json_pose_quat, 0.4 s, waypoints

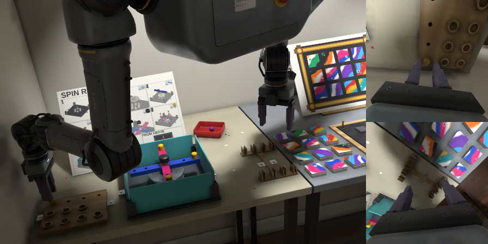R 127 -301 134, 0 0 -100, -94 -33 0, 76. L 436 348 51, 0 0 -100, -85 52 0, 30. Base. Camera -539 500 645, 75 -51 -42, -60 -79 -11
{"right": {"position": [0.127, -0.301, 0.134], "rotation": [0.001, -0.817, 0.577, 0.000], "gripper": 0.076}, "left": {"position": [0.436, 0.348, 0.051], "rotation": [0.000, 0.490, -0.872, -0.001], "gripper": 0.030}, "base": [0.000, 0.000, 0.000]}

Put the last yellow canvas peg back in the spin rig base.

{"left": {"position": [0.436, 0.349, 0.021], "rotation": [-0.002, 0.488, -0.873, -0.002]}}
